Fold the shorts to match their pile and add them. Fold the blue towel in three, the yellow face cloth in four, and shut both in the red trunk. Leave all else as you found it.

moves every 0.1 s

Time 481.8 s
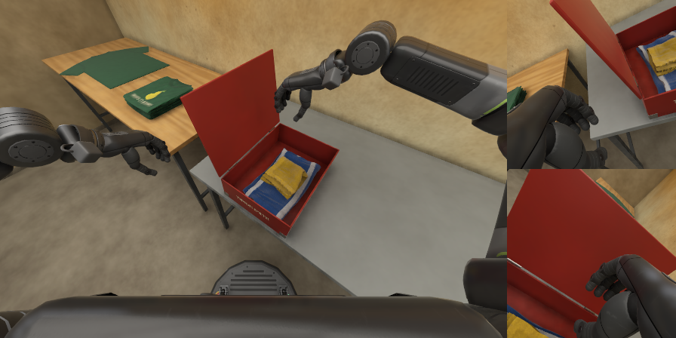C553 R525572358489599508421487559041t515519625i521575625m504575626r488575622l472577609e612540295 L436590321519598501460509409032t515477624i521430626m504430625r487430622l472428610e363551241 E500552

R490468511501500502500
R490470511502500502500
R490471512502500502500
R489473513
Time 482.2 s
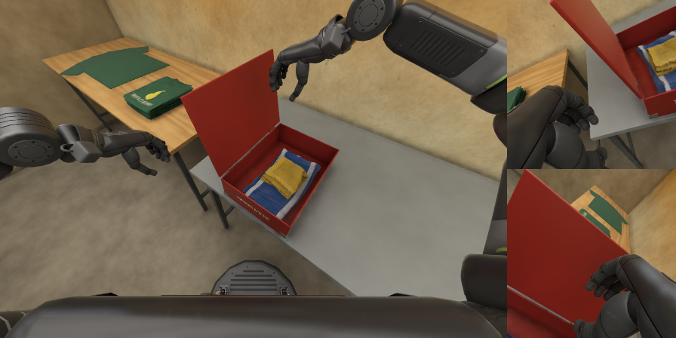C553 R520559363486599510421483559041t515519625i521575625m504575626r488575622l472577609e606535299 L436590321519598501460509409032t515477624i521430626m504430625r487430622l472428610e363551241 E500552

R486473515501500501500
R483473517502500502500
R480475520
R478478521501500501500
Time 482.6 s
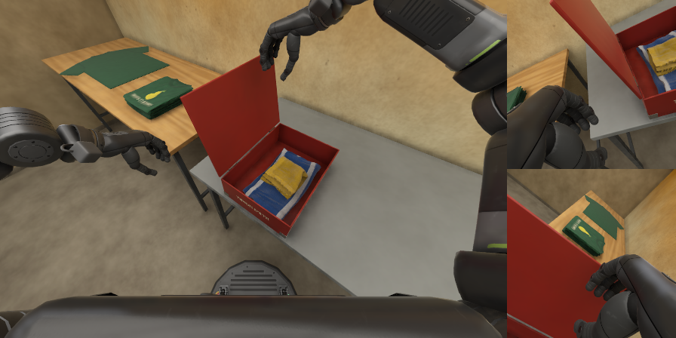C553 R514550369485598511421481559041t515519625i521575625m504575626r488575622l472577609e596530304 L436590321519598501460509409032t515477624i521430626m504430625r487430622l472428610e363551241 E500552

R477484521501500501500e469489512
R477490520
R476495519
R475498519
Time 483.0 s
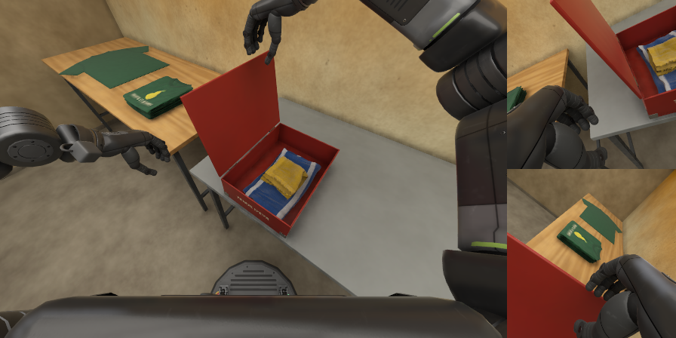C553 R502543379484598511421480559041t515519625i521575625m504575626r488575622l472577609e582527310 L436590321519598501460509409032t515477624i521430626m504430625r487430622l472428610e364551241 E500552

R477502518
R479504516
R482505513
R487504510
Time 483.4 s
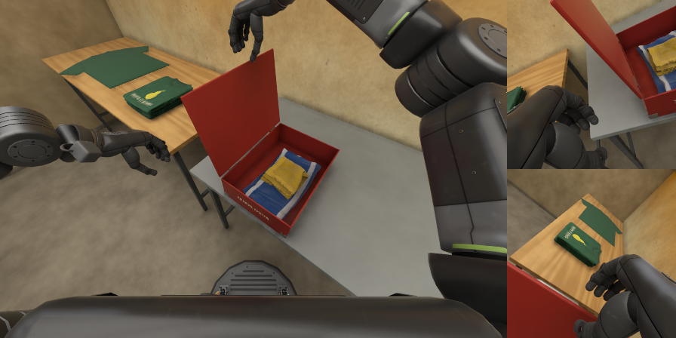C553 R493545386484598511421480559041t515519625i521575625m504575626r488575622l472577609e569528313 L436590321519598501460509409032t515477624i521430626m504430625r487430622l472428610e364551241 E500552

R494502505
R499500501
R501498499501500501500
hold
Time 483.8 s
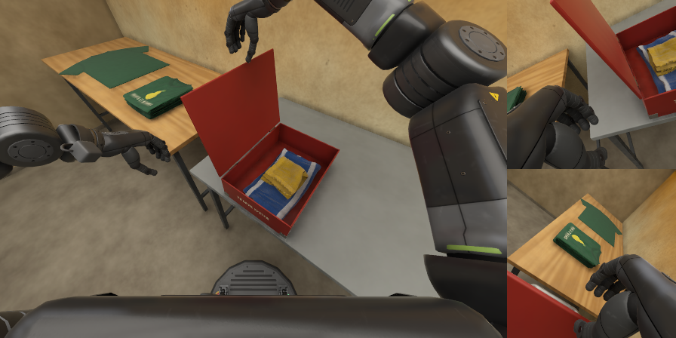C553 R490546388483598512422480559041t515519625i521575625m504575626r488575622l472577609e566528314 L436590321519598501460509409032t515477624i521430626m504430625r487430622l472428610e364551241 E500552

hold
hold
hold
R502499498
hold
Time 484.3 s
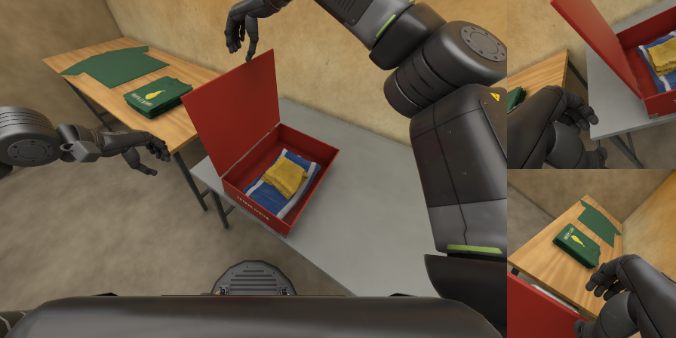C553 R491546388483598512422479558041t515519625i521575625m504575626r488575622l472577609e567528314 L436590321520598501460509409032t515477624i521430626m504430625r487430622l472428610e364551241 E500552

R502498498
hold
hold
R505499504t500506500i500495500m500494500r500495500l500494500
R509500509
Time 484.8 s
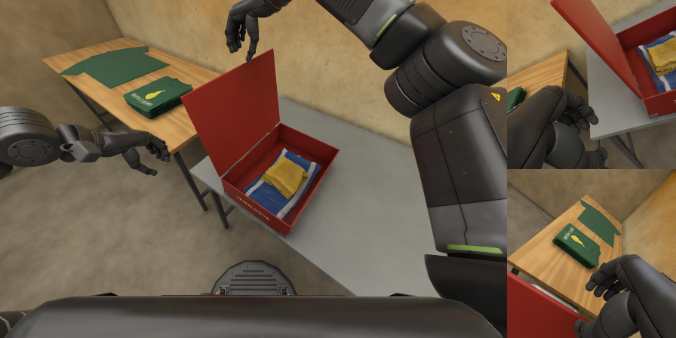C553 R491546389483598512422479559039t515520625i521574625m504574626r488574622l472576609e567528314 L436590321520598501460509409032t515477624i521430626m504430625r487430622l472428610e364551241 E500552

R513502513500500499500i500495500r500495500
R514503515t500505499i500498500
R513504513499500499500t500501500i500499500
R511506509
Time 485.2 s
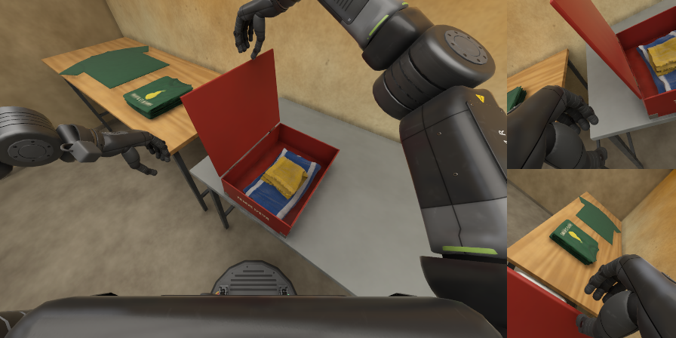C553 R496547395484598511421481559028t515526624i521569625m504569626r488570622l472572609e562530314 L436590321519598501460509409032t515477624i521430626m504430625r487430622l472428610e364551241 E500552

R510507506
R508510503500500499500t500499500
R509514500
R508518498e513506501
